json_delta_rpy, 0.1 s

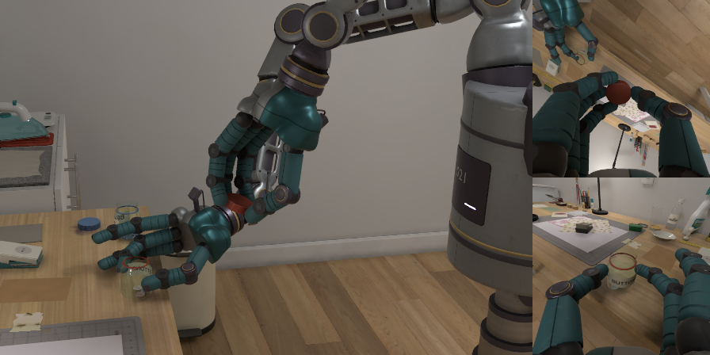R 879 -57 48, 83 51 -22, 54 -84 10, 57, tips 0 -43 231, 37 124 232, 0 42 234, -37 124 232. L 702 157 284, 37 -11 -92, -48 83 -29, 48, tips 0 33 231, 37 -18 230, 0 -43 236, -37 -20 231. Camera 968 1413 796, -22 -91 -34, -97 23 2

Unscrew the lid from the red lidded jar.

{"right": {"position": {"x": 0.0, "y": -0.1, "z": 0.0}, "grip": 0.21}, "left": {"position": {"x": 0.1, "y": -0.1, "z": 0.0}, "grip": 0.16, "thumb": {"thumb_x": 0.0, "thumb_y": 1.8, "thumb_z": 0.6}, "middle": {"middle_x": 0.0, "middle_y": 0.7, "middle_z": -1.0}}}
